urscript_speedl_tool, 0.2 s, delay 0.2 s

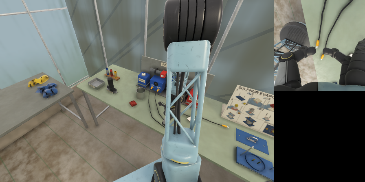R 237 748 516, 2 100 2, 66 -3 75, 19, tips 0 -22 158, 30 122 159, 0 20 160, -30 122 160. Base. Head -23 41. Camera 1704, 0 65 76, 100 0 0

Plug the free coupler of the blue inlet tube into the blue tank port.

speedl(in_tool([0.000, -0.010, 0.116, 0.00, -0.01, 0.26]), a=5)
rq_move(222)
set_thumb([0.000, 0.000, 0.000])
set_index([0.000, 0.000, 0.000])
set_middle([0.000, 0.000, 0.000])
set_ring([0.000, 0.000, 0.000])
set_base([0.000, 0.000, 0.00])
set_head([0.00, 0.00])
